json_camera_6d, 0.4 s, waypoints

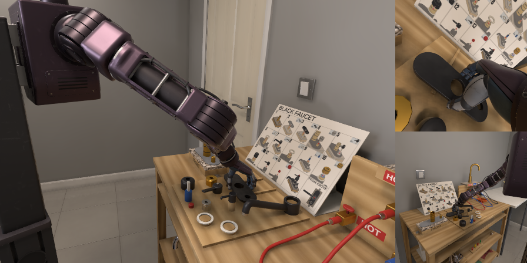R 148 194 853, -3 95 31, 96 -5 27, 58, tips 13 5 105, 18 76 105, 3 76 105, -11 76 102, -23 72 91. Base. Camera 474, 3 -95 -31
{"arm": {"position": [0.148, 0.194, 0.853], "rotation": [-0.272, -0.308, 0.912, 0.962, -0.053, 0.269], "gripper": 0.058, "thumb": [0.013, 0.005, 0.105], "index": [0.018, 0.076, 0.105], "middle": [0.003, 0.076, 0.105], "ring": [-0.011, 0.076, 0.102], "little": [-0.023, 0.072, 0.091]}, "base": [0.000, 0.000, 0.000]}

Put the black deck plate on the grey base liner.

{"arm": {"position": [0.148, 0.162, 0.846], "rotation": [-0.272, -0.308, 0.912, 0.962, -0.053, 0.269], "gripper": 0.044, "thumb": [0.014, 0.033, 0.100], "index": [0.017, 0.060, 0.104], "middle": [0.003, 0.067, 0.104], "ring": [-0.010, 0.072, 0.102], "little": [-0.023, 0.072, 0.091]}, "base": [0.000, 0.000, 0.000]}
